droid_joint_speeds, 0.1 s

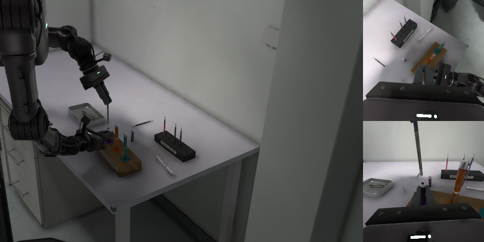R joints 1 2 -80 53 39 19 -156, 324 163 75, 72 66 -21, 68 -74 0, 9. L joints -39 28 1 132 -43 -47 32, 321 163 217, 43 -30 -85, -57 -82 0, 5. Torso joints 900. Base. Camera 204 -1386 998, 22 85 -48, 97 -22 6

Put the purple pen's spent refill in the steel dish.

[0.00, 0.00, 0.00, 0.01, 0.00, 0.00, 0.00, 1.00, -0.01, 0.01, 0.01, 0.01, -0.01, 0.01, 0.01, 1.00, 0.000, 0.000, 0.000, 0.00]
